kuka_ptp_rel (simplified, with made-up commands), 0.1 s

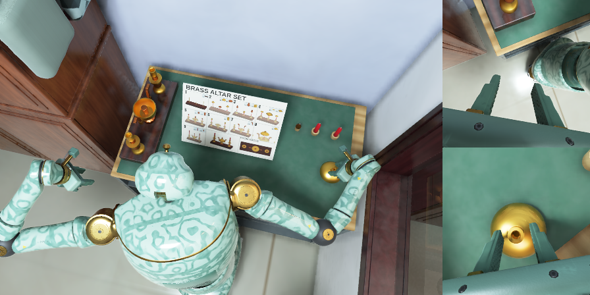R joints 131 136 -97 91 -125 116 -115, 186 -663 62, 29 20 -94, 56 -83 0, 40. L joints 135 90 -73 140 -96 123 -45, 331 298 268, 14 -26 -95, -88 -48 0, 47. Torso joints 158. Base. Camera -107 -131 1444, 34 -6 -94, -23 -97 -2

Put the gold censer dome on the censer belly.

R: PTP_REL {A1 -0.01, A2 0.13, A3 0.00, A4 0.28, A5 -0.14, A6 -0.15, A7 0.16}
